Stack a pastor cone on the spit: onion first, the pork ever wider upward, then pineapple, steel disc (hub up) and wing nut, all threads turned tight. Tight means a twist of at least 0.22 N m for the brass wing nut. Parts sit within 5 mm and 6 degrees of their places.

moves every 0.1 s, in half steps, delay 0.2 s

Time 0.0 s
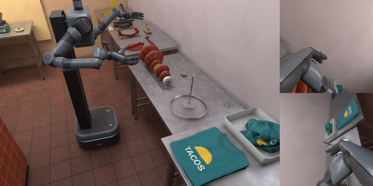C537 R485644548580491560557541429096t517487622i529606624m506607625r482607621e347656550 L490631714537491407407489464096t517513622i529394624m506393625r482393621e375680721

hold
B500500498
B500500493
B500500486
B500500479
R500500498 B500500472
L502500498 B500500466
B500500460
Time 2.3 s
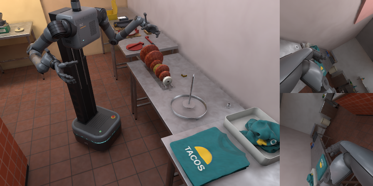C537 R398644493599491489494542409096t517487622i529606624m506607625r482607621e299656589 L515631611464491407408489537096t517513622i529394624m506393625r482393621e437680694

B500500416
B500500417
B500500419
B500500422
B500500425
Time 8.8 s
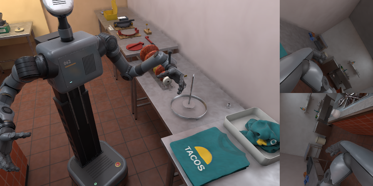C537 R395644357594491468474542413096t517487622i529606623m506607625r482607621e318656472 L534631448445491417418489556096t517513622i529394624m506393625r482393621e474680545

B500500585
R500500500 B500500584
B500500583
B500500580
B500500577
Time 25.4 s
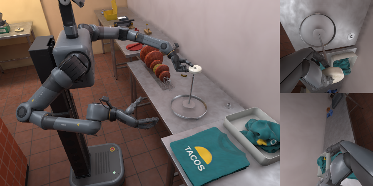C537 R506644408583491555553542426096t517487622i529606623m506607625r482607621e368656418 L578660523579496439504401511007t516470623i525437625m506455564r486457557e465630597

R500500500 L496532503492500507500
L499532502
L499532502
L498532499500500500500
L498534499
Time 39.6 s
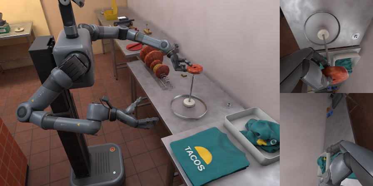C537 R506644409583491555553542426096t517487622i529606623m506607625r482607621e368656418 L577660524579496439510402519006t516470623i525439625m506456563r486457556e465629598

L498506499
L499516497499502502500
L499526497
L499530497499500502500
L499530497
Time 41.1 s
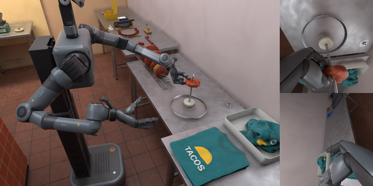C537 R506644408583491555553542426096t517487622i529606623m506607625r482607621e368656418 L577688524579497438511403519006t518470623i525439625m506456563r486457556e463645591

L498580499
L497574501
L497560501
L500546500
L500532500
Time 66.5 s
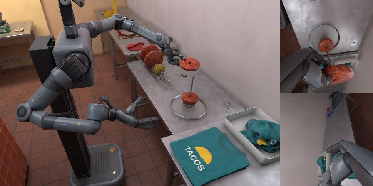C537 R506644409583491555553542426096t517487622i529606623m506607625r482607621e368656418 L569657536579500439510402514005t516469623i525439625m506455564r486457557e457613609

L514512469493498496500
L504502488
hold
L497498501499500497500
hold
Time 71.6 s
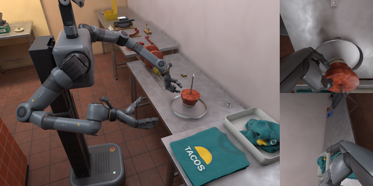C537 R506644408583491555553542426096t517487622i529606623m506607625r482607621e368656418 L565709533578520441530405507015t516476624i525432625m506457575r487460567e463638596

L440466575518504505500
L450466582525506508500
L457466586529506513500
L459464587532506512500
L459466587532508512500
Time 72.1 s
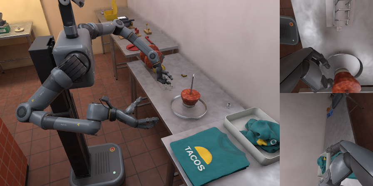C537 R505644409583491555554541426096t517487622i529606623m506607625r482607621e368656418 L550701550576530442533406494015t516476624i525432625m506457575r487460567e454621611

L459466591534508513500
L459468591534506513500
L461468590534506513500
L463470591534506513500
L463472591534506513500e470460507
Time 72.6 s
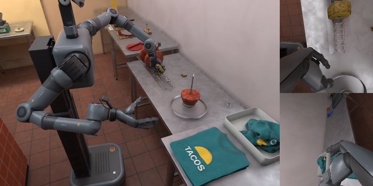C537 R506644409583491555553541426096t517487622i529606623m506607625r482607621e368656418 L538693575568554451541416465015t516476624i525432625m506457575r487460567e445604617

L462474593532506512500
L465476592532506512500
L466480595532506512500
L468482596532506512500
L469486597530504511500
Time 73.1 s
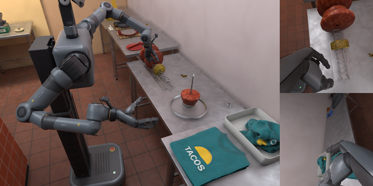C537 R506644408583491555553542426096t517487622i529606623m506607625r482607621e368656418 L527686600559573467547435440015t516476624i525432625m506457575r487460567e436594620

L469488597530504511500
L470490595530504511500e483490503
L471492597529504510500e486490502
L471494597529504510500e487496503
L472494596529506510500e487498503
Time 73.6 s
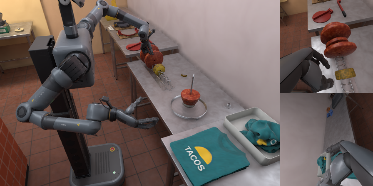C537 R506644409583491555553541426096t517487622i529606624m506607625r482607621e368656418 L518683627550586487549460422015t516476624i525432625m506457575r487460567e429592621

L473494594529506510500
L474498592527504509500
L482512580523502507500
L496526561518502505500
L509536536510502503500
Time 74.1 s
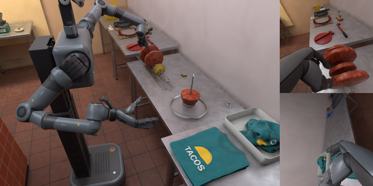C537 R506644408583491555553542426096t517487622i529606623m506607625r482607621e368656418 L510682654542591507547485413015t516476624i525432625m506457575r487460567e426592622

L513534513
L510520503
hold
hold
hold
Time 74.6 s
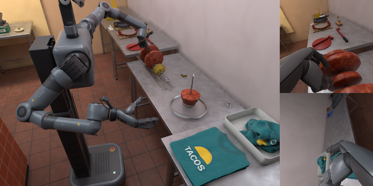C537 R506644409583491555553542426096t517487622i529606623m506607625r482607621e368656418 L511690663539591514546494411015t516476624i525432625m506457575r487460567e432595621

L508520502
L515544505
L521554508
L525552508
L521544506
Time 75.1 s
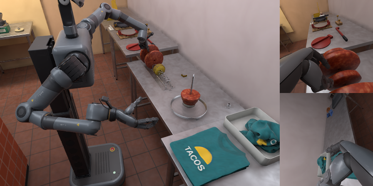C537 R505644408583491555553542426096t517487622i529606623m506607625r482607621e368656418 L512694663540591514546494411015t516476624i525432625m506457575r487460567e435598621

L513536505
L512528504
L509524504
L505514503
L505508498
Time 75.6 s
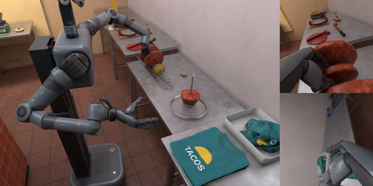C537 R506644408583491555553542426096t517487622i529606623m506607625r482607621e368656418 L518705665540591514546494411015t516476624i525432625m506457575r487460567e444606618

L504504497502500501500t501502500i500499501
hold
hold
hold
Lt500498500i500505499
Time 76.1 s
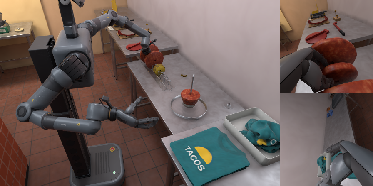C537 R506644409583491555553541426096t517487622i529606623m506607625r482607621e368656418 L518707666540591514546493412015t517475623i525431625m506457575r487460567e445608617

Lt499496500i499507499
Lt499496500
Lt499496500i500502500
Lt500498499i500503499
Lt501490497i499511496m500500498r500500498
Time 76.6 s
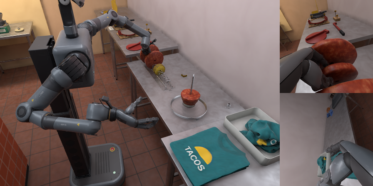C537 R506644409583491555553541426096t517487622i529606623m506607625r482607621e368656418 L518707666540591514546493411009t517472624i525436625m506457575r487460567e445608617

Lt502483494i498519492m500500497r500500497
L498498499t502481494i498520492
L498494499t502481494i498520492m500500497r500500497
L496474498t503482494m500500497r500500497e495480502
L496452498m500500497e485464504
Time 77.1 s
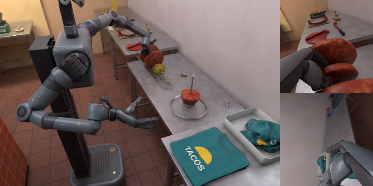C537 R506644409583491555553541426096t517487622i529606623m506607625r482607621e368656418 L518708666540591514546494411005t516469623i525439624m506457572r487460564e445608617

L496434498m500500497r500500497
L493424496
R498500499 L493410496t504482494m500500497r500500497
L492400498
L494392499t506482494m500500497r500499498
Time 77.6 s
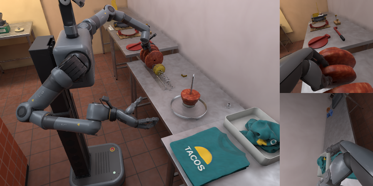C537 R506644409583491555553541426096t517487622i529606623m506607625r482607621e368656418 L517693665539591514546494411004t515469623i525439624m506456568r487460560e440600619

L495388497
L494388495
L496390489498500499500m500499499r500499499
L507404468489498495500
R497500496 L520422443479498492500
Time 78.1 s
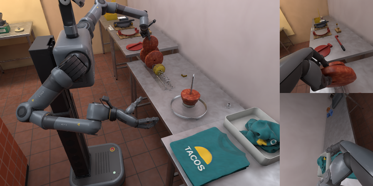C537 R506644409583491555553541426096t517487622i529606623m506607625r482607621e368656418 L515664665540591514546494411004t515469623i525439624m506456564r487459557e427589621

R499500497 L531454421472498488500e498484495
L535484408467498486500e507490495
L539498401465498485500e511496496
L541502402466498483500
L538502403464498482500t507482494r500499500
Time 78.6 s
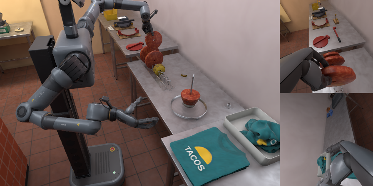C537 R506644409583491555553542426096t517487622i529606623m506607625r482607621e368656418 L522651645548588494546469417005t515469623i525439624m506455564r487458557e424585620

L537502404463498484500
L537502404463498484500
L538504403465498485500
L538504403463498484500
L538504403463498484500e517506497
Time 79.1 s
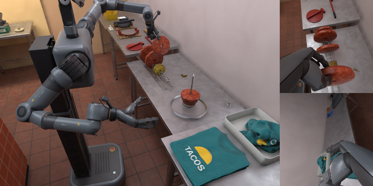C537 R506644409583491555553542426096t517487622i529606623m506607625r482607621e368656418 L533651618560573469541438433005t516469623i525439624m506455564r486457557e428586620

L535504404464498482500
L536504402464498482500
L538504403463498484500
L539504401463498484500
L539506401463496484500
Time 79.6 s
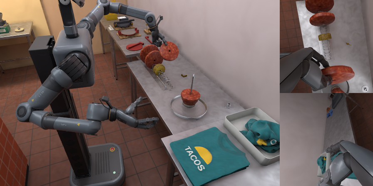C537 R506644409583491555553542426096t517487622i529606623m506607625r482607621e368656418 L544652590570551450531415458005t516469623i525439624m506455564r486457557e433589619

L539506401464496482500
L539506401464498482500e533532492
L539506401464498482500e538532488
L541508402466498483500t507481494e544544484
L541512406468498484500
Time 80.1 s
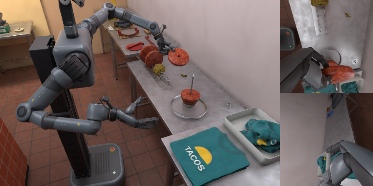C537 R506644409583491555553542426096t517487622i529606623m506607625r482607621e368656418 L555653563577522439519402489005t516469623i525439624m506455564r486457557e442596617

L540518412473498487500
L539522419477498488500
L539524423480498490500
L538526429482498491500
L531520442486498493500
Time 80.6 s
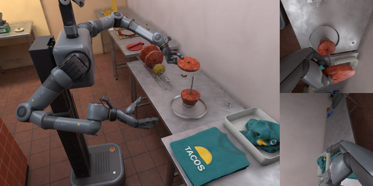C537 R506644409583491555553542426096t517487622i529606624m506607625r482607621e368656418 L567657539578498438509401514006t517470623i525439624m506455564r486457557e454609611

L521514459489498495500
L509506482
L502502496
hold
hold
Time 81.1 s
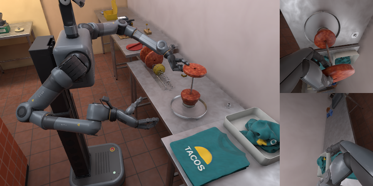C537 R506644408583491555553542426096t517487622i529606623m506607625r482607621e368656418 L573661527579490439505403523006t517470623i525439624m506455564r486457557e462621604

L500512500497500492500
L500526500496500487500
L499532502495500488500
L501528503
L499530502497498496500
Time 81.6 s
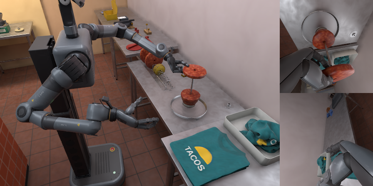C537 R506644408583491555553542426096t517487622i529606623m506607625r482607621e368656418 L573664528578484440500403525006t518470623i525439624m506455564r486457557e461627604

L496528498
L496530498
L498532499
L498544499
L499554502
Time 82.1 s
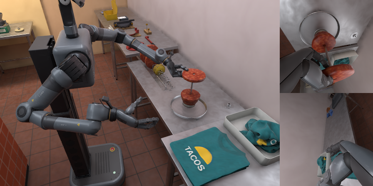C537 R506644408583491555553542426096t517487622i529606623m506607625r482607621e368656418 L573673528578482440497403526006t518470623i525439624m506455564r486457557e459637602

L497570501
L498574499
L496568498t505479492i499518493
L498552499
L498536499
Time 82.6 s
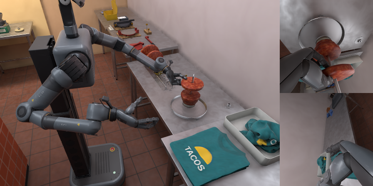C537 R506644409583491555553542426096t517487622i529606623m506607625r482607621e368656418 L573691528578482440498403526006t518470623i525439624m506455564r486457557e456650595

L498526499
L498512499
hold
hold
hold
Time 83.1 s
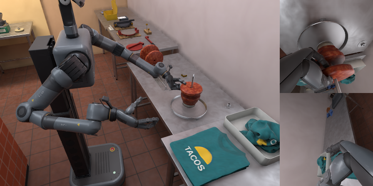C537 R506644409583491555553542426096t517487622i529606623m506607625r482607621e368656418 L573699528578482440497403526006t518470623i525439624m506455564r486457557e455657590

hold
L498498499504502506500t503484495i499514495
L496500503510502512500t501495499i499505499
L496498504512500513500t500501500i500499500
L490500506511500514500t501501500i500499500
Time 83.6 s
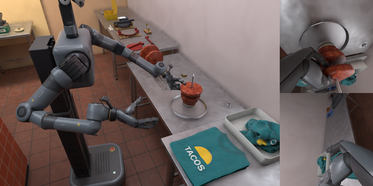C537 R506644409583491555553542426096t517487622i529606623m506607625r482607621e368656418 L573699528578486439501403523006t517470623i525439624m506455564r486457557e456655591

L487502509511500514500t501501500i500499500
L485508512511500514500t500502500i500500499
L486510515511500514500t500503500i500500499
L486508515511500514500
L485506512512500515500e520448505
